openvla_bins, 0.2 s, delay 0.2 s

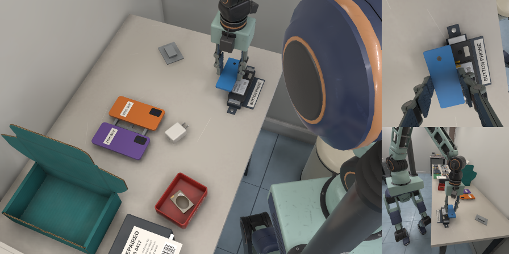R 108 -157 1086, 4 51 86, 92 31 -23, 45. Base. Camera 917, -5 -52 -85

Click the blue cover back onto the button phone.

132 131 129 127 127 127 66 128 128 128
